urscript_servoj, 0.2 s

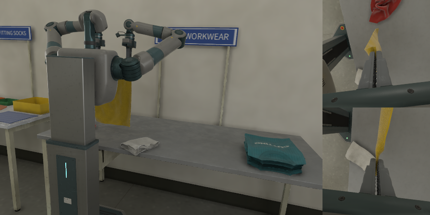R joints 118 28 -75 120 -50 100 10, 377 -85 1322, -7 -1 -100, 100 0 -7, 5. L joints 130 40 -88 125 132 -94 -3, 379 156 1322, -2 0 -100, 100 0 -2, 3. Torso joints 795. Base. Camera -1044 -733 1375, 94 26 -22, 28 -96 5
servoj([2.0613, 0.4871, -1.3096, 2.0908, -0.8709, 1.7416, 0.1663]) # right
rq_move(246) # right
servoj([2.2702, 0.6957, -1.5417, 2.1844, 2.2977, -1.6413, -0.0484]) # left
rq_move(250) # left
set_torso([0.795])
set_base([0.000, 0.000, 0.0000])

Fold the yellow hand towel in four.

servoj([2.0629, 0.4874, -1.2976, 2.1329, -0.8298, 1.7177, 0.2007]) # right
rq_move(247) # right
servoj([2.2771, 0.7010, -1.5283, 2.2148, 2.3501, -1.6332, -0.0198]) # left
rq_move(255) # left
set_base([0.000, 0.000, 0.0001])
